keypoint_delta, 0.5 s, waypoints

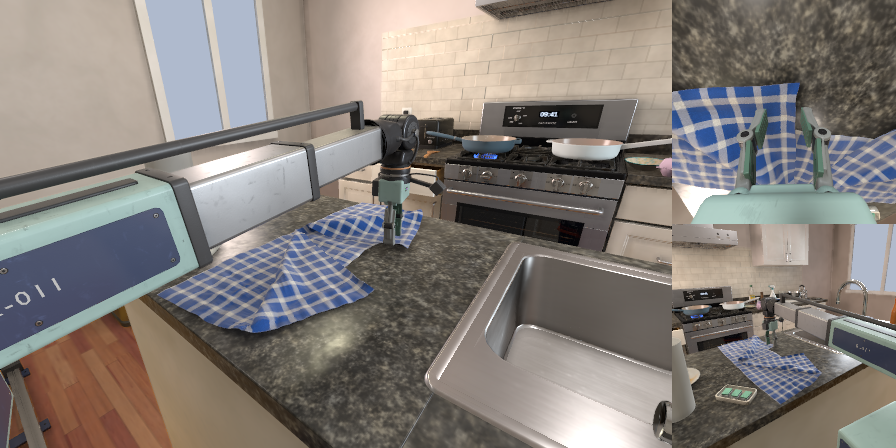R 122 292 663, 0 100 0, -44 0 -90, 43. Base. Camera 1232, -1 37 93, 100 3 0

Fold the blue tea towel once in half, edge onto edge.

R502515504489499481509499521 B500500500
